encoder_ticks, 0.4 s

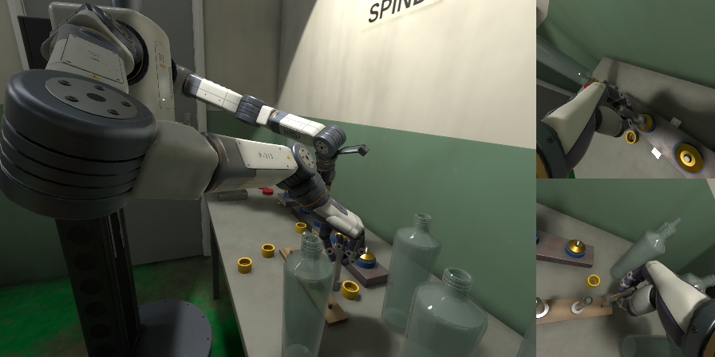R joints 38 64 -63 110 25 -63 75, 529 -338 862, 4 -1 -100, 95 -30 4, 8, tips 15 34 124, 24 56 125, 6 57 125, -10 40 59, -21 40 53. L joints 69 -10 -86 43 41 -102 127, 630 1 876, 2 -1 -100, -28 -96 0, 5, tips 16 -35 124, 24 -59 125, 6 -50 123, -10 -43 56, -22 -42 51. Torso joints 749. Base. Camera 304 -748 1166, 15 94 -30, 99 -15 4
2485,2771,1335,3300,2327,1327,2897,8,15,34,124,24,56,125,6,57,125,-10,40,59,-21,40,53,2835,1938,1067,2535,2510,892,3496,5,16,-35,124,24,-59,125,6,-50,123,-10,-43,56,-22,-42,51,749,0,0,2048

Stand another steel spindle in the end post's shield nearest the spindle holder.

2548,2758,1316,3242,2456,1458,2645,0,17,44,120,22,49,123,5,53,123,-10,42,56,-21,41,51,2832,1937,1066,2530,2510,895,3494,0,19,-45,121,22,-50,122,6,-50,123,-10,-42,56,-22,-42,51,749,0,0,2048
